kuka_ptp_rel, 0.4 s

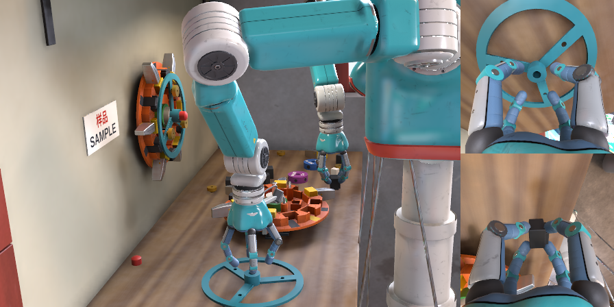R joints 73 59 -124 135 46 -53 -39, 212 -275 61, -6 -1 -100, -80 60 4, 30, tips 0 -22 122, 22 0 122, 0 22 123, -21 0 123. L joints 87 39 -126 112 -112 40 -65, 335 197 50, -1 -1 -100, -96 -29 1, 50, tips 0 32 123, 32 0 124, 0 -31 123, -31 0 123. Torso joints 579. Base. Camera 98 1233 592, 24 -93 -29, -97 -24 -5

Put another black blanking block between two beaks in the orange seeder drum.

R: PTP_REL {A1 13.02, A2 -14.54, A3 1.10, A4 -2.21, A5 9.61, A6 -3.16, A7 -19.49}
R: GRIP(15.3)
L: PTP_REL {A1 0.02, A2 -0.03, A3 0.04, A4 0.14, A5 -0.16, A6 0.12, A7 0.24}
